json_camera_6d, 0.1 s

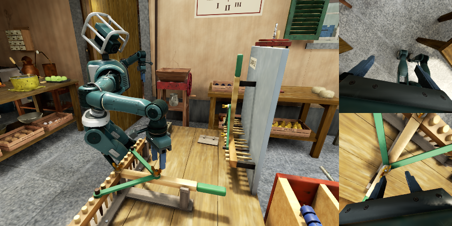R -42 183 662, 0 93 37, -52 -32 79, 51. L -232 -294 1542, 0 93 37, 28 35 -89, 110. Base. Camera 571, -1 -93 -37
{"right": {"position": [-0.042, 0.183, 0.662], "rotation": [-0.854, 0.193, -0.484, -0.521, -0.320, 0.792], "gripper": 0.051}, "left": {"position": [-0.232, -0.294, 1.542], "rotation": [0.960, -0.105, 0.260, 0.281, 0.351, -0.893], "gripper": 0.110}, "base": [0.000, 0.000, 0.000]}

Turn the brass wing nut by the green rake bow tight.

{"right": {"position": [-0.058, 0.191, 0.644], "rotation": [-0.892, 0.172, -0.419, -0.453, -0.327, 0.829], "gripper": 0.052}, "left": {"position": [-0.232, -0.294, 1.542], "rotation": [0.960, -0.106, 0.260, 0.281, 0.352, -0.893], "gripper": 0.110}, "base": [0.000, 0.000, 0.000]}
